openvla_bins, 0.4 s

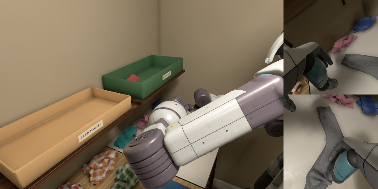R 327 252 1098, 27 96 -3, -40 14 91, 34, tips 22 31 153, 30 85 155, 6 85 155. L 104 196 1071, -4 86 50, 66 40 -64, 50, tips 21 -23 153, 30 -93 154, 6 -93 154. Base. Camera 1518, -5 -91 -41

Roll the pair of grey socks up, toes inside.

123 125 135 153 122 139 75 128 128 128 128 128 128 128 128 128 131 135 108 125 136 129 105 128 128 128 128 128 128 128 129 128 128 128 128
